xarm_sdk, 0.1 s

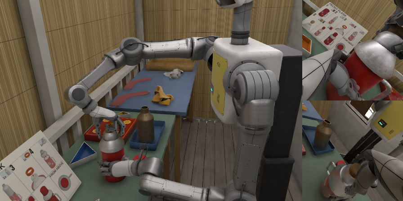R 578 7 225, -2 3 -100, -98 -21 1, 68, tips 12 9 134, 26 93 136, 7 93 136, -11 44 71. L 580 9 90, 43 -85 -31, -89 -45 1, 101, tips 9 12 132, 24 -109 136, 7 -102 137, -11 -102 131. Base. Camera 366 926 773, 3 -92 -39, -100 -1 -4
right.set_servo_cartesian([577.8, 6.6, 225.5, 179.3, 2.1, -78.1])
right.set_gripper_position(557)
right.move_thumb(11.8, 8.8, 133.8)
right.move_index(25.9, 93.2, 135.6)
right.move_middle(6.6, 92.9, 135.6)
right.move_ring(-11.0, 43.5, 70.7)
left.set_servo_cartesian([580.4, 8.8, 90.3, 178.3, -71.7, -61.4])
left.set_gripper_position(827)
left.move_thumb(8.6, 11.8, 131.8)
left.move_index(24.2, -108.6, 136.0)
left.move_middle(7.0, -102.0, 136.5)
left.move_ring(-10.5, -102.3, 131.4)
base.move(0.0, 0.0, 0.0)

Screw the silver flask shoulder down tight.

right.set_servo_cartesian([578.2, 6.8, 225.5, 179.2, 1.1, -53.1])
right.set_gripper_position(554)
right.move_thumb(11.5, 9.2, 133.7)
right.move_index(25.9, 92.9, 135.6)
right.move_middle(6.6, 92.8, 135.7)
right.move_ring(-11.1, 43.5, 71.0)
left.set_servo_cartesian([580.4, 8.7, 90.5, 179.5, -71.7, -62.6])
left.set_gripper_position(705)
left.move_thumb(3.6, -20.0, 133.7)
left.move_index(23.1, -92.2, 139.1)
left.move_middle(6.3, -90.1, 135.5)
left.move_ring(-10.1, -96.3, 131.7)
